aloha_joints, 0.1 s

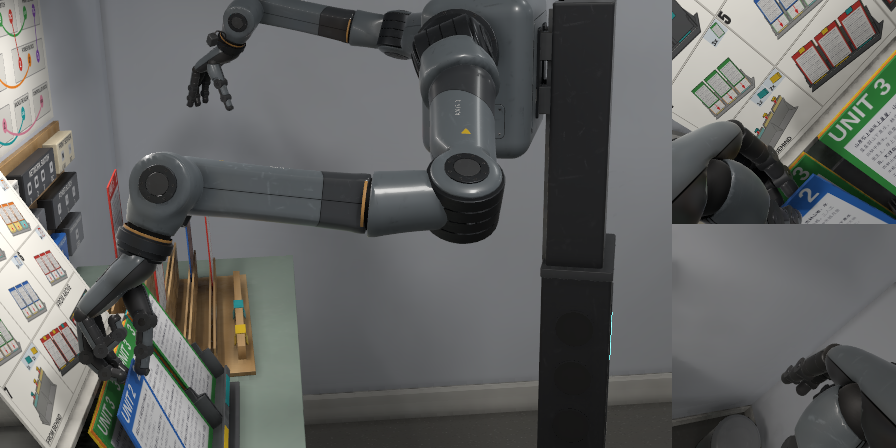R joints 58 61 -34 61 -128 71 -149, 723 -394 357, 0 0 -100, 91 -42 0, 96, tips 17 -13 122, 29 106 123, 6 107 125, -18 107 121. L joints -23 58 26 101 48 -75 6, 368 662 222, -29 12 -95, -91 -35 23, 8, tips 16 -35 123, 25 -60 125, 6 -60 124, -13 -42 57. Torso joints 767. Base. Camera -176 1572 689, 29 -92 -28, -96 -29 -4
[-0.394, 1.011, 0.452, 1.762, 0.829, -1.303, 0.110, 0.08, 0.016, -0.035, 0.123, 0.025, -0.060, 0.125, 0.006, -0.060, 0.124, -0.013, -0.042, 0.057, 1.007, 1.064, -0.598, 1.071, -2.225, 1.240, -2.594, 1.00, 0.017, -0.013, 0.122, 0.029, 0.106, 0.123, 0.006, 0.107, 0.125, -0.018, 0.107, 0.121, 0.767, 0.000, 0.000, 0.000]

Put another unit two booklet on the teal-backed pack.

[-0.336, 1.055, 0.441, 1.726, 0.854, -1.335, 0.111, 0.15, 0.017, -0.032, 0.123, 0.025, -0.062, 0.125, 0.006, -0.063, 0.124, -0.013, -0.041, 0.063, 1.006, 1.065, -0.597, 1.072, -2.225, 1.240, -2.594, 1.00, 0.017, -0.013, 0.122, 0.029, 0.106, 0.124, 0.006, 0.107, 0.125, -0.018, 0.107, 0.121, 0.767, 0.000, 0.000, 0.000]
